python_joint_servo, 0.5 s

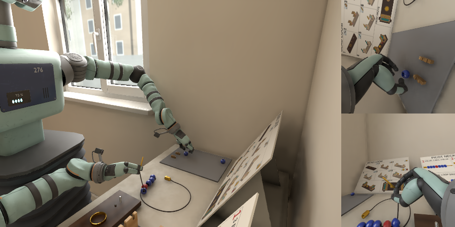R joints 22 17 -66 100 -48 -72 159, 432 43 895, 70 60 -39, 70 -48 53, 0, tips 15 31 90, 16 42 92, 6 37 53. L joints 64 69 -95 93 27 -33 59, 536 349 826, 23 36 -91, -83 55 0, 14, tips 14 -21 90, 14 -57 91, 5 -36 62. Torso joints 291. Base. Camera 658 -462 1242, -24 93 -27, 97 24 0
right.servo_j([0.387, 0.297, -1.160, 1.738, -0.841, -1.259, 2.780])
right.gripper.move(0.000)
right.move_thumb(0.015, 0.031, 0.090)
right.move_index(0.016, 0.042, 0.092)
right.move_middle(0.006, 0.037, 0.053)
left.servo_j([1.117, 1.196, -1.666, 1.628, 0.474, -0.569, 1.035])
left.gripper.move(0.014)
left.move_thumb(0.014, -0.021, 0.090)
left.move_index(0.014, -0.057, 0.091)
left.move_middle(0.005, -0.036, 0.062)
torso.move(0.291)
base.move(0.000, 0.000, 0.000)

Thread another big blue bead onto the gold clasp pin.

right.move_thumb(0.016, 0.041, 0.085)
right.move_index(0.018, 0.032, 0.084)
left.servo_j([1.064, 1.157, -1.637, 1.583, 0.420, -0.562, 1.056])
left.move_thumb(0.014, -0.021, 0.091)
left.move_index(0.014, -0.058, 0.091)
left.move_middle(0.005, -0.037, 0.062)
